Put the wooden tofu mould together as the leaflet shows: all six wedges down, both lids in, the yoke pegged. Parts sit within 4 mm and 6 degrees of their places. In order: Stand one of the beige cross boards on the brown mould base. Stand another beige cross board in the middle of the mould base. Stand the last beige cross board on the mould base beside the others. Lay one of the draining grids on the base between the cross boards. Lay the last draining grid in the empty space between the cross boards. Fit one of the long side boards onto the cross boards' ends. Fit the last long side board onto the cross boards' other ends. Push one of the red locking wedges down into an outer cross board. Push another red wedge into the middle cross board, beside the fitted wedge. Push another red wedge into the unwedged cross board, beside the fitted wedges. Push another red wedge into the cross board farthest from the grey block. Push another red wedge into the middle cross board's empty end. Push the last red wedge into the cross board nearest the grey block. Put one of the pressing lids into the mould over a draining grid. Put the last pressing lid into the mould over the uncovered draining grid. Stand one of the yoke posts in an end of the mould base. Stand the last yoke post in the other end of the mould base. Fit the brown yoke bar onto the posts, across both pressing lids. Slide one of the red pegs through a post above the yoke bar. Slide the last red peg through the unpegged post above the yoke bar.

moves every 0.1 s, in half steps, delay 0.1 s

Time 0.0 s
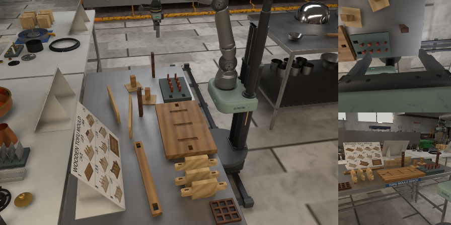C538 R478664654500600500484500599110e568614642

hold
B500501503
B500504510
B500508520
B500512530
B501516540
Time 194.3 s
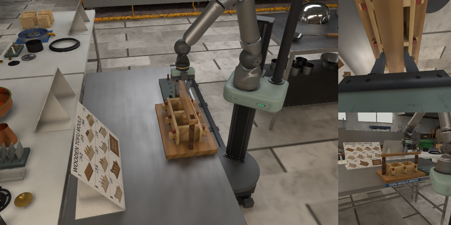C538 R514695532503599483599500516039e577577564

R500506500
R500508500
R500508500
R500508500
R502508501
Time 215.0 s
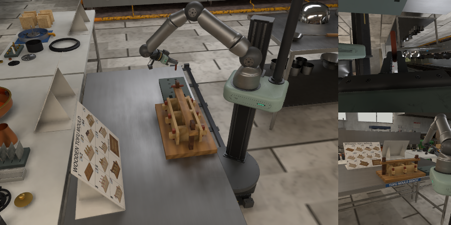C538 R510701635577555534460499592010e534610605

R517434415491506521500
R519448406490506523500
R521460400489506524500e567434468
R521470397488506526500e569442470
R520480395488506529500e567446466
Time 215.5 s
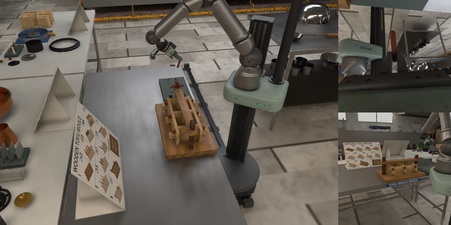C538 R515688613565572525464499593010e548594598

R520488392488506529500
R520494392488506531500
R519498393488506531500
R519500393488506531500
R519504393488506531500
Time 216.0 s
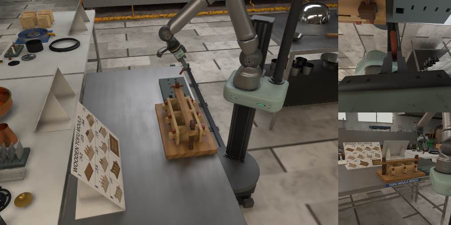C538 R521685583543589515469499595010e567581587

R519506393488506531500
R519508393490506533500
R516510394490506533500
R517510392490506533500
R519508393491506531500
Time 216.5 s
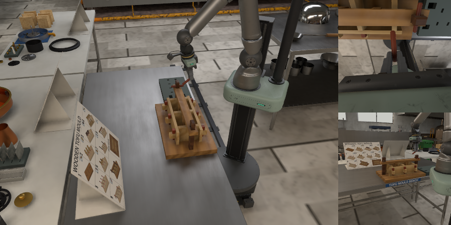C538 R526687554514599505474499597010e584574577

R519508393491506531500
R517510392492504530500
R518510391492504530500
R520508392492504527500
R522508393493504525500
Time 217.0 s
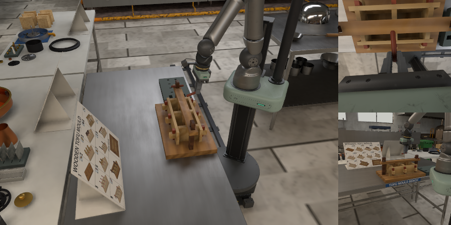C538 R532690525486599498479499598010e593573571

R520510392493504525500
R522512389495504524500e453514466
R523512391494504521500
R518514401497504518500
R517516419497502513500
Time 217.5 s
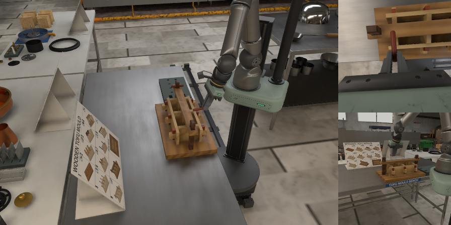C538 R539693493464593494483499599010e581577559

R511518443497502510500
R506532472
R502548491
R500548500
R500536500
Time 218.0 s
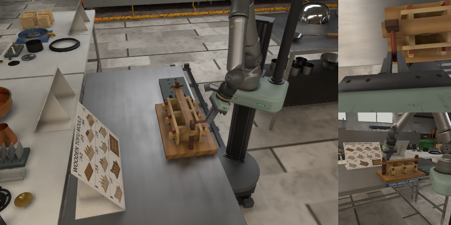C538 R540702485460591494484500599010e575581550

R502518501
hold
hold
R500500500
hold
R498502499
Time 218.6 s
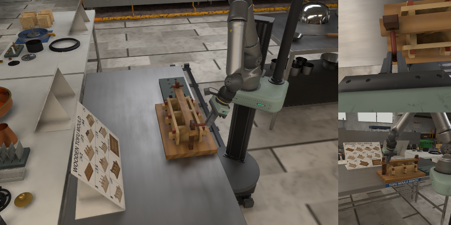C538 R540705485460591494484500599010e573583547

R497506498
R492504497
R490500497
R488500499
R488500499
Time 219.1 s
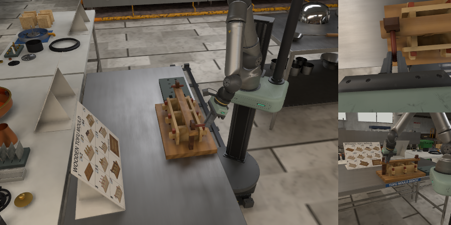C538 R539706484460591494484500599010e572584547

R488500499
R490500500
R490500500
R488500499
R488500499
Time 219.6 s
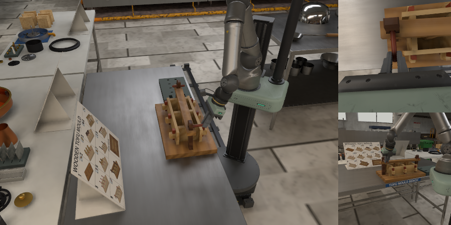C538 R536706484460591494484500599010e570584547

R488500499
R487498497e489504501
R487498497
R488498499
R490498497
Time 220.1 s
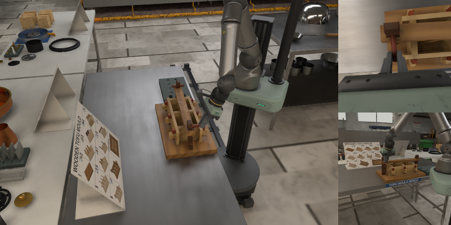C538 R533706484460591494484500599010e568585547

R487498497
R488498499
R490498497
R488498499
R487498497
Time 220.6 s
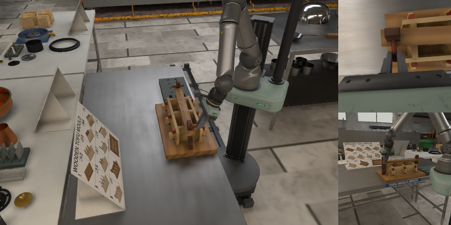C538 R530706483460592494484500599010e566586547

R488498499
R488498499
R488498499
R488498499
R488498499
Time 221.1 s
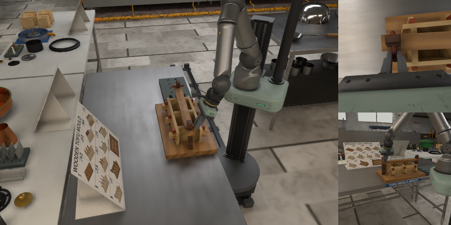C538 R527706483460592494484500599010e565586547

R488498499
R488498499
R493498500499500504500
R498500499498500506500
R500502500
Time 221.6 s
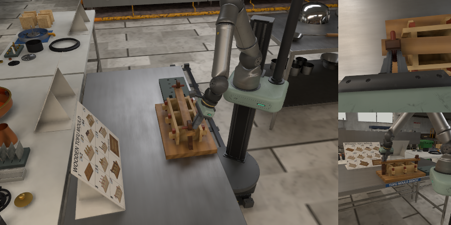C538 R525707482459591493484500599010e564587546

R500502500
R504502501
R510502500
R512502501
R510500503
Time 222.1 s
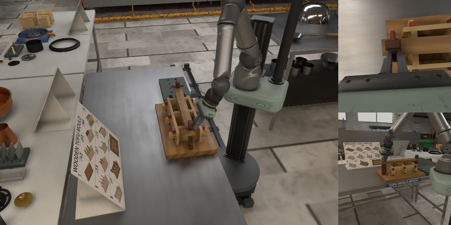C538 R526707482458590493484500599010e565587546

R506498502
hold
R500498500
hold
hold
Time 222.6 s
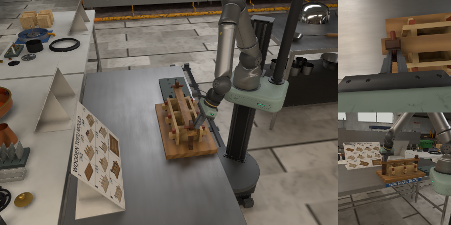C538 R527707483458590493484500599010e566586546

hold
hold
R500500500500500500518
hold
hold
hold
